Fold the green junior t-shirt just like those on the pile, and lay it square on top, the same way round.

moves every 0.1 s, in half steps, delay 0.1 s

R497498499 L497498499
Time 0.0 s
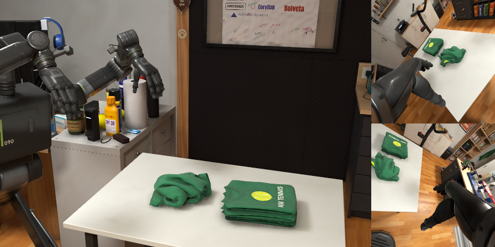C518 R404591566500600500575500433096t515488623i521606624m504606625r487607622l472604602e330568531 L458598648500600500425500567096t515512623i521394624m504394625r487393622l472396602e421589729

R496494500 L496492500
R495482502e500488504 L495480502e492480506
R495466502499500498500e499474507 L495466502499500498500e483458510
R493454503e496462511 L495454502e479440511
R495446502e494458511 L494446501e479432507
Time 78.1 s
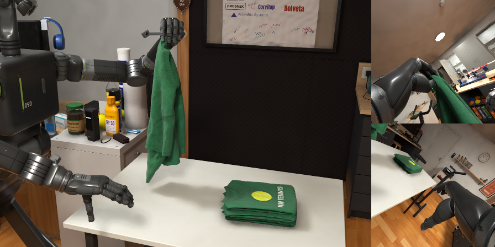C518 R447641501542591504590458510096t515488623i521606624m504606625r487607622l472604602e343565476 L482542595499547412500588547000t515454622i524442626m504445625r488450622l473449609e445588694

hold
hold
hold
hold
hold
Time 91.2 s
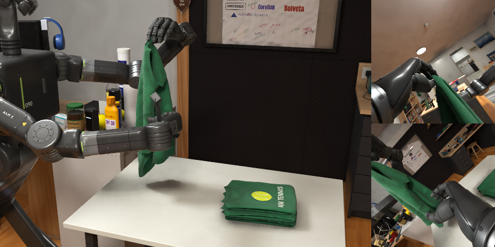C518 R476599571448518583585500553043t515519624i521576626m504577625r488577622l472579610e404599520 L471541600462547420520588543000t515454622i524442626m504445625r488450622l473449609e449587684

R487498506500492500500t500499500i500500499m500499500r500499500 L487496501500512500500
R487498506500492500500i500501500l500499500 L487496501500512500500
R487496506500494500500i500501500 L487498501500510500500
R491496504500496500500
hold
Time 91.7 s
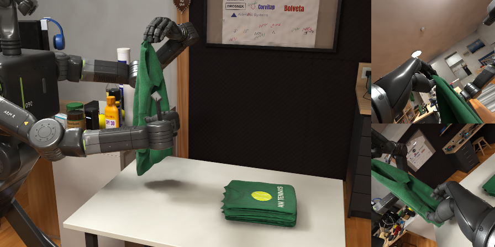C518 R473599573442517580581500559042t515518624i521576625m504576625r488576622l472578610e404599521 L468541601455547424524588540000t515454622i524442626m504445625r488450622l473449609e449587681

hold
hold
hold
hold
L494498496
R495498498
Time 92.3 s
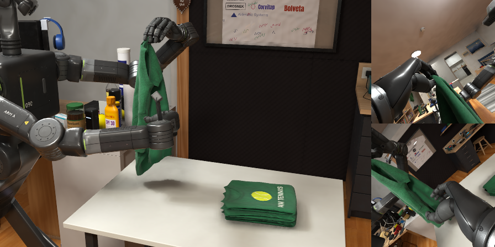C518 R473599573442517579581500559042t515518624i521576625m504576625r488576622l472578610e405599522 L468541601455547424524588540000t515454622i524442626m504445625r488450622l473449609e449587681

hold
hold
R497496499
hold
hold
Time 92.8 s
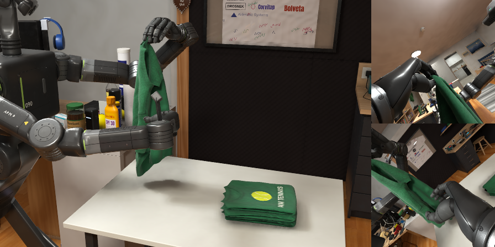C518 R473599573442517579581500559042t515518624i521576625m504576625r488576622l472578610e405599521 L468541600455547424524588540000t515454622i524442626m504445625r488450622l473449609e449587681

hold
hold
hold
hold
hold
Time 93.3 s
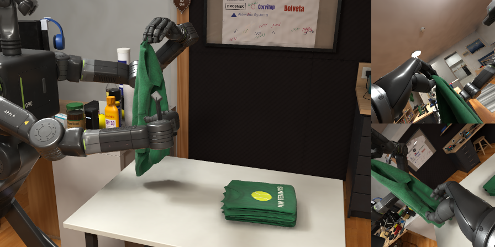C518 R473599573442517579581500559042t515518624i521576625m504576625r488576622l472578610e405599521 L468541600455547424524588540000t515454622i524442626m504445625r488450622l473449609e449587681

hold
hold
hold
hold
hold
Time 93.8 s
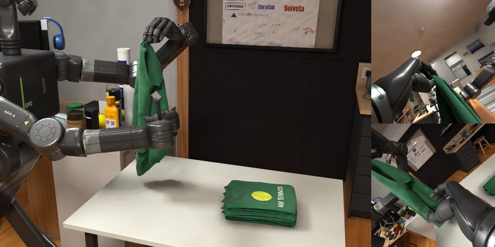C518 R473599573442517579581500559042t515518624i521576625m504576625r488576622l472578610e405599521 L468541600455547424524588540000t515454622i524442626m504445625r488450622l473449609e449587681

hold
hold
hold
hold
R489498505t500498500i500502500m500502500r500502500l500502500e496502491
R483500512t500497500i500503500m500503500r500503500l500503500e486510484
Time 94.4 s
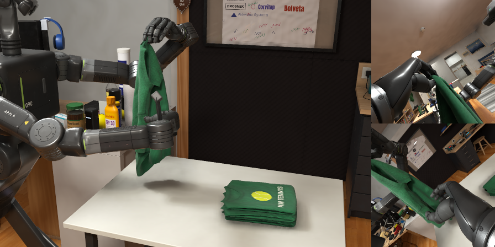C518 R473599573442517579581500559042t515518624i521576625m504576625r488576622l472578610e405599521 L468541600455547424524588540000t515454622i524442626m504445625r488450622l473449609e449587681

R479500516t500496500i500504500m500504500r500504500l500504500
R478500519i500502500m500502500r500502500l500502500
R476502519t500496500i500503500m500503500r500503500l500503500
R477502521
R476502526i500502500m500502500
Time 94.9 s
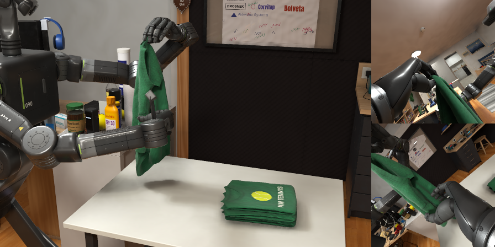C518 R468600578442517579581500559052t515513624i521580625m504580625r488581622l472583610e401603517 L468541600455547424524588540000t515454622i524442626m504445625r488450622l473449609e449587681

R476502526
R476504526
R476502526
R478504525
R482502523
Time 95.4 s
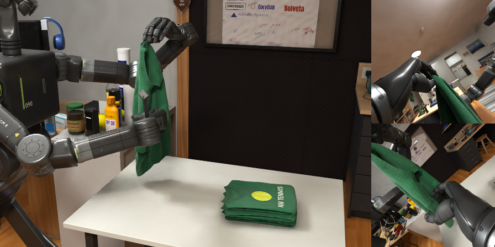C518 R462601586442517579581500559055t515512624i521581625m504582625r488582622l472584610e396609515 L468541600455547424524588540000t515454622i524442626m504445625r488450622l473449609e450587681

R489502514
hold
R497498499
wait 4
Rt501503500i500499500m500499500r500498500l501497500
Rt501507500i500497500m500498500
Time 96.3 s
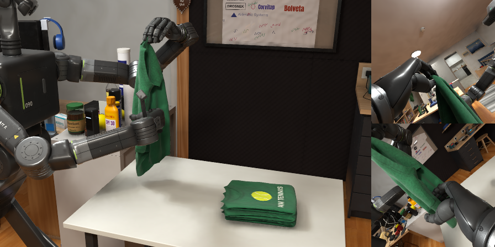C518 R461602587442517579581500559054t515512624i521581625m504582625r488582622l472583610e396610515 L468541600455547424524588540000t515454622i524442626m504445625r488450622l473449609e450587681

Rt500502500i500499500m500499500
Rt500506500i500496500m500498500r500494500l500495500
Rt500501500i500498500m500498500r500498500l500500499
Rt500503500m500499500r500495500l500496500
Rt500508499i500495500m500497500r500496500l500496500
Rt500501500i500499500m500499500r500499500l500498500
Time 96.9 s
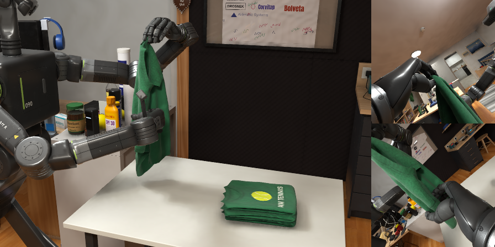C518 R461602587442517579581500559045t515518624i521578625m504579625r488577622l473579609e396610515 L468541600455547424524588540000t515454622i524442626m504445625r488450622l473449609e449587681

R500498500t500505499i500496499m500497499r500497500l500497500
Rt500497500i500499500m500498500r499500500l500501500
Rt500501500i500496500m500495500r500497500l500498500
Rl500498500
Rt500502500i500499500m500499500r500496500l500496500
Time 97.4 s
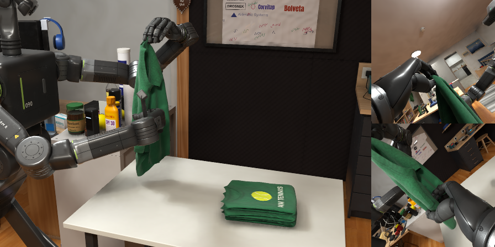C518 R462602588442517579581500559037t515522624i521573625m504575625r487573622l473575609e396610515 L468541600455547424524588540000t515454622i524442626m504445625r488450622l473449609e449587681

Rt501512498i500494499m500498499r500496500l500496500
Rt500503500i500497500m500496500r500498500
Rt500506499i500496500m500497500r500497500l500497500
Rt501514496i499492498m500495499r500497500l500496500
Rt501518495i499490498m500494499r500496500l500496500
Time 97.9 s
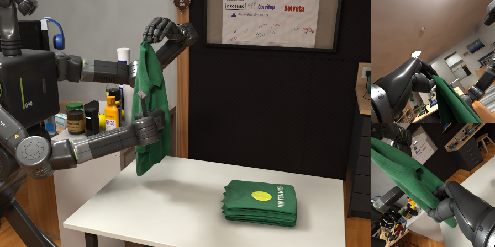C518 R462602588442517579581500559023t516530623i521567625m504569625r488567622l472569609e396610515 L468541600455547424524588540000t515454622i524442626m504445625r488450622l473449609e449587681

Rt501515495i500491498m500494499r500497500l500497500
R499496498t500506498m500496499r500496500l500497500
Rt501506498i500494498m500496499r500496500l500496500
Rt500505499i500495499m500497500l500496500
R498498501t500503499r500498500
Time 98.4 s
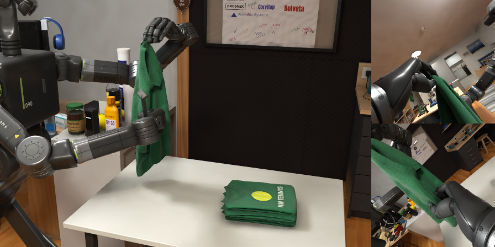C518 R462601587442517579581500559001t516545619i521559623m504562623r488562622l472564609e396609515 L468541600455547424524588540000t515454622i524442626m504445625r488450622l473449609e449587681

Rt501509497i499492498m500497500r500497500l500498500
Rm500497499l500498500
Rt501512495i499490497m500496499r500498500l500498500
Rt502514494i500487496m500495499r500498500l500497500
R497498499t502515493i500486495m500495499r500498500
Rt502517492i500485495m500495499r500498500
Rt502518491m500495498r500498500l500498500
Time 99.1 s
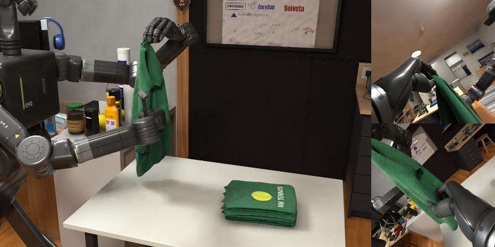C518 R462601588442517579581500559000t517545620i521559625m504557624r488556622l472558609e396609516 L468541600455547424524588540000t515454622i524442626m504445625r488450622l473449609e449587681

Ri499484494m501494498r500498500
Rt502519491r500498500l501498500
Ri498484494
Rm500494498r500499500l500499500
Rt502519490i497483493m500493497r500499500l500499500
Rt502520490r500498500l500499500
Ri498482493l500499500
hold
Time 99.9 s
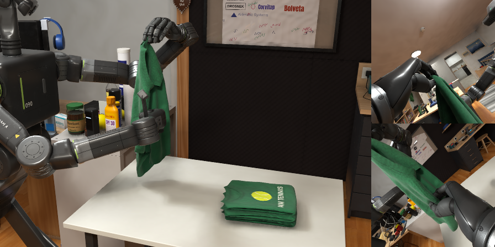C518 R462601588442517579581500559000t515546621i520558625m504556624r488553622l472555609e397609516 L468541600455547424524588540000t515454622i524442626m504445625r488450622l473449609e449587681

hold
hold
hold
Rm500493497
hold
Rl500499500
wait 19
R499496498
R498492490499506498500 L500496504501496497500
R495486483497512497500e485492472 L505496511503492497500
R495484478495514498500 L505498515504490498500
